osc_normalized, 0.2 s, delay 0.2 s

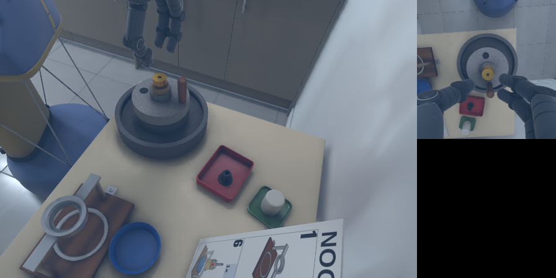R 606 -395 244, 0 0 -100, 47 88 0, 41, tips 0 -32 177, 15 31 178, -15 31 178. Camera 678 -870 577, 7 60 -80, 100 -2 8

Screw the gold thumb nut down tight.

[0.001, -0.001, 0.003, 0.000, 0.000, 0.000, 0.47, 0.000, 0.000, 0.000, 0.000, 0.000, 0.000, 0.000, 0.000, 0.000]
